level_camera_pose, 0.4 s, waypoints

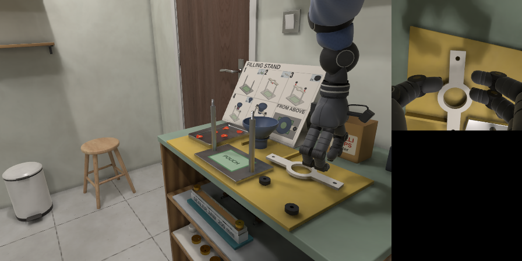R 314 323 603, 0 100 1, -78 1 -63, 42, tips 0 -33 158, 15 31 160, -15 31 160. Base. Camera 386, -2 34 94, 100 5 0
R579581401500600501422501437042t500500500i500500500m500500500 B500500500

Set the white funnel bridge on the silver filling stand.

R579584401500600501422500438043i500501500
